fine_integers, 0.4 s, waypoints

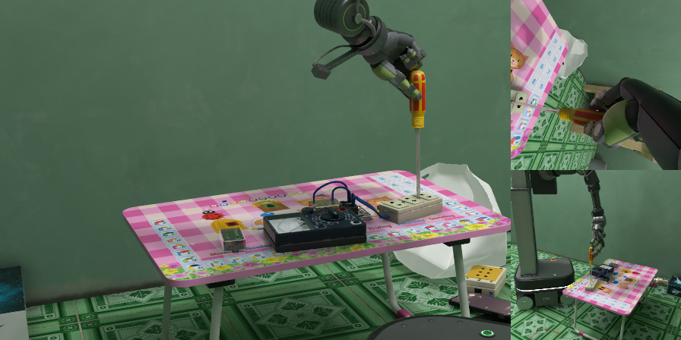R 273 -466 511, -64 -22 -73, 32 -95 0, 19, tips 16 35 112, 27 69 114, 7 71 114, -12 47 55, -26 42 54. Camera -175 918 766, 47 -85 -26, -88 -47 -5
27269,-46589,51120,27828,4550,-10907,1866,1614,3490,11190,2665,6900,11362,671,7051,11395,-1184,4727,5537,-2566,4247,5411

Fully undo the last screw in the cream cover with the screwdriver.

26823,-46366,50852,23444,12416,-9161,381,2281,6733,9414,2382,5080,10915,581,5279,10725,-1188,4727,5524,-2550,4250,5421
